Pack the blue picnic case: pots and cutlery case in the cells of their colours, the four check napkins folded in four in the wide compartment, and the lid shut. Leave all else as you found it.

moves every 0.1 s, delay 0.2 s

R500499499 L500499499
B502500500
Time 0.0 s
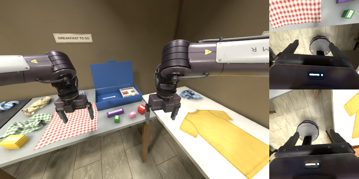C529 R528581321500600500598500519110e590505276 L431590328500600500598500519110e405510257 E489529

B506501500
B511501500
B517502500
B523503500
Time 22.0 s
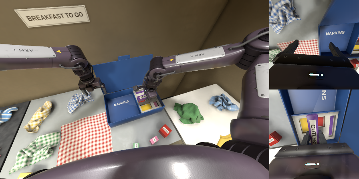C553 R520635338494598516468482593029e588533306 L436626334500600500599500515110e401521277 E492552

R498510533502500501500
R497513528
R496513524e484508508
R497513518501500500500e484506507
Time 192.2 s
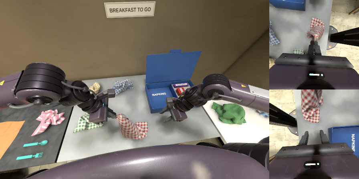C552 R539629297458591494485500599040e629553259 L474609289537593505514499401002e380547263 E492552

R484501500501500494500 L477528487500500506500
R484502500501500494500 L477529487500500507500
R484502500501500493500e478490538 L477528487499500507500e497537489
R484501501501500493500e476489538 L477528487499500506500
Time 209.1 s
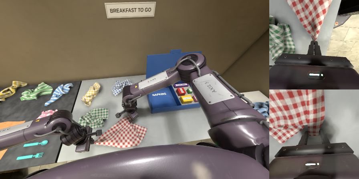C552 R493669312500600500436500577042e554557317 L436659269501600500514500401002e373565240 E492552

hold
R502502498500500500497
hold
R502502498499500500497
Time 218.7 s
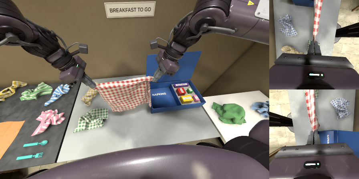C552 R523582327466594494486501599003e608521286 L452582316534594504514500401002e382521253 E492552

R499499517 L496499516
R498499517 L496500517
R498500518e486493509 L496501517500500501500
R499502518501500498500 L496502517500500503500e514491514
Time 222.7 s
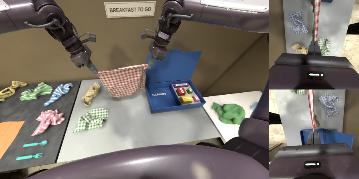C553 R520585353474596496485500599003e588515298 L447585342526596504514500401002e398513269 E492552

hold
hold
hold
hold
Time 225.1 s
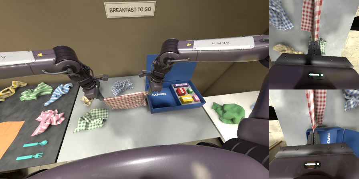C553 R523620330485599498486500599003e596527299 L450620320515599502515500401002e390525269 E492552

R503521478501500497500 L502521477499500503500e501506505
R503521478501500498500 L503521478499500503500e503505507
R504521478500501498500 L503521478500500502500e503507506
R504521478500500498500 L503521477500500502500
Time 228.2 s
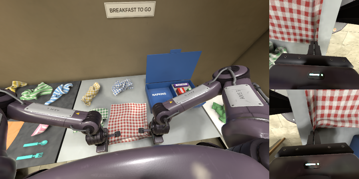C552 R530666279500600500486500599003e590563307 L457666269499600500515500401002e393562278 E492552

R500500500500500499533 L500499499500500500534
L500500499
R500499499500500500500
R501499499
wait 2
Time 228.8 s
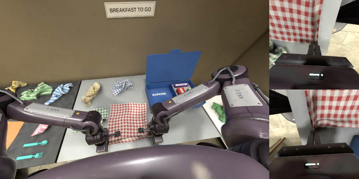C552 R530666279500600500486500599005e590563308 L457666269500600499515500401002e393562278 E492552

hold
hold
hold
hold
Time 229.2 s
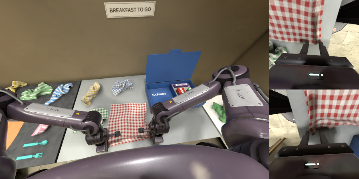C552 R530666280500600500486500599036e590563307 L457666269499600499515500401036e392562278 E492552

R500492499 L501492500
R499485500 L501484501
R499482503 L500481504501500500500
R498481508 L500480509
R497479518 L498479518
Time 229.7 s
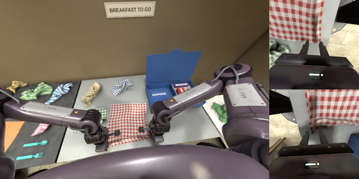C552 R530662280500600500486500599036e590561308 L458662269500600500515500401036e392560278 E492552

R496477527 L497477527
R495475533 L496476534
R495475536e504478497 L495475537e496480496
R495475538e502479498 L495475537e498480498
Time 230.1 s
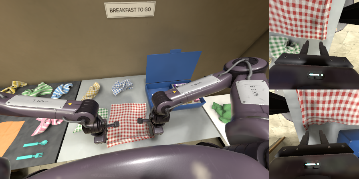C552 R528652290500600500486500599036e593554307 L456652279500600500514500401036e390553277 E492552

R495474538e501483498 L495475537e501482500
R495474537e499484499 L495474538e503484501
R495477535e495481500 L495476535e503482502
R497486521e495486501 L497485520e504486502
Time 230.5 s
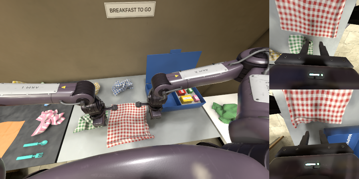C552 R526641307500600500486500599036e594545306 L454641296500600500515500401036e390545275 E492552

R499495505501500500500 L499495505
R500499498
hold
hold
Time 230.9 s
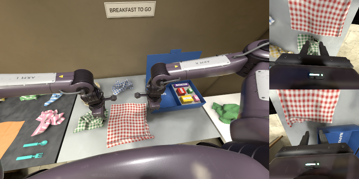C553 R525636314500600500486500599036e593540305 L453635304500600500515500401036e391539275 E492552

hold
B500499503
B500497514
B499493528
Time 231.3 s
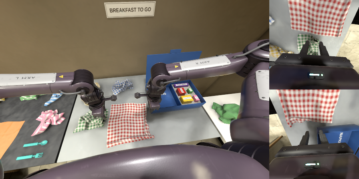C553 R525636314500600500486500599036e593540306 L453636304500600500515500401036e391539276 E492552

B498490542
B498487553
B499485562
B499484568
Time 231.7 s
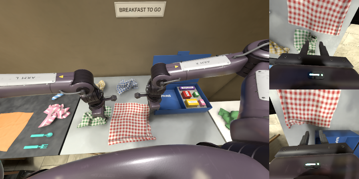C553 R525636314500600500486500599036e594540304 L453636304500600500515500401036e392539278 E492552

B499484571
B499484570
B498484565
B498486558
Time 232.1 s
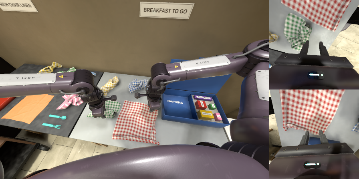C553 R525636314500600500486500599036e594540303 L453636304500600500515500401036e392539279 E492552

L501499499 B499489549
B499491537
B499494523
B500498509
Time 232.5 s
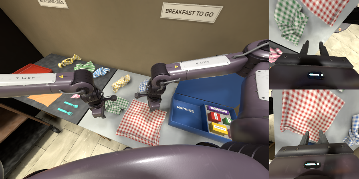C552 R525636314500600500486500599036e593540305 L453635304500600500515500401036e391539278 E492552

hold
hold
hold
hold
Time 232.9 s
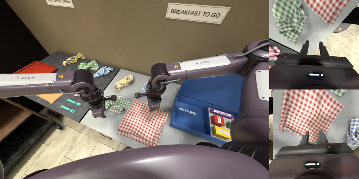C553 R525636314500600500486500599036e592540306 L453636304500600500515500401036e391539276 E492552

R496503506500494500500 L505503494500493500500
R492507513500487500500 L510507489500486500500
R491509516500485500500 L511509488500484500500
R491508516500485500500 L510509489500484500500
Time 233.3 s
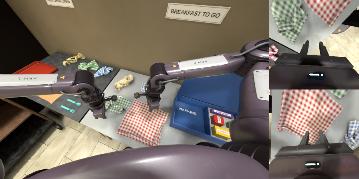C552 R523637317500600500479500598036e591540307 L454637303500600500522500402036e391540277 E492552

R491508515500485500500 L511508488500484500500
R491507515501485500500 L511507487500484500500
R492507515501486500500 L511508487500484500500
R492508515500486500500 L511508488500484500500
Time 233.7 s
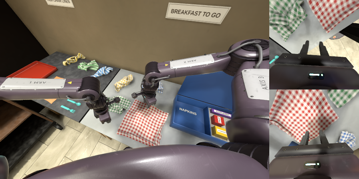C553 R519641324500600500457500590036e586541309 L459641297499600500546500411036e394544279 E492552

R491508515500485500500 L511508488500484499500e509505507
R491508516500485500500 L510508489500484499500e508507506
R491508515500486500500 L511508488500484500500e508511507
R491508515501486501500 L511508487500484500500e509510507
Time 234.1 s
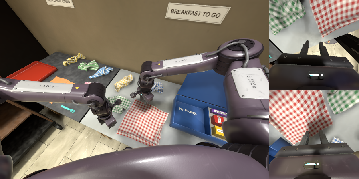C553 R515645331501600500437500578036e579542312 L464645293500600500566500425036e397547283 E492552

R491507515501485501500e484499504 L511508488500484500500
R491507515500485500500 L511508488500484500500
R491507516500486500500 L511508488500484500500
R492509515500486500500 L511508488500484500500
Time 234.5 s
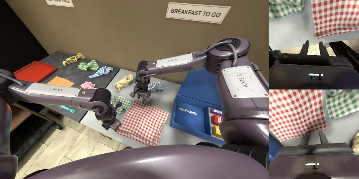C553 R511648338500600500421500562036e572543314 L469648288500600500583500444036e401551286 E492552

R491508515501485500500 L511508489500483500500
R492507514501486500500 L510508489501485500500
R496504508500492500500 L506504492501491500500
R498500502
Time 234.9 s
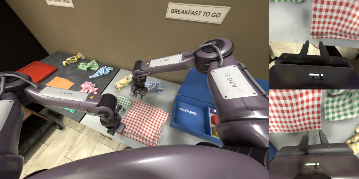C553 R507652345500600500409500542036e564544315 L474652283500600500594500467036e406556289 E492552

hold
L500500499
R500501499501500500500 L500502499
R500514498501499500500 L500514499499498500500
R499527498500498500500 L501527498499495500500
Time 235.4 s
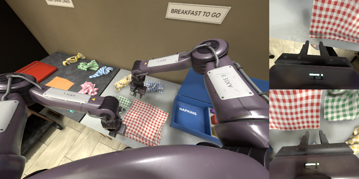C553 R506653347500600500408500538036e562544316 L475653282500600500596500472036e408558290 E492552

R499532498500498500500 L501532498500494499500
R499530498 L501530498501495499500e503516498
R499517498501499500500 L501518498e502507500
R500504498 L501505499500499500500e500502500
